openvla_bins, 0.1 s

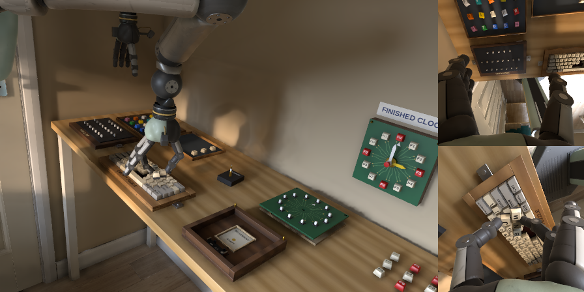R -161 60 897, -14 92 37, -95 -2 -30, 28, tips 0 -24 144, 23 88 141, 0 22 146, -23 82 144. L -321 -278 1162, -12 91 39, 53 39 -76, 126, tips 0 76 145, 23 -74 147, 0 -74 147, -23 -74 147. Base. Camera 1317, 12 -91 -39

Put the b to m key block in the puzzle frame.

119 125 137 131 109 121 28 128 128 128 128 128 128 128 128 128 128 128 128 128 128 128 128 128 128 255 128 128 128 128 128 128 128 128 128 128 128 128 128 128 128
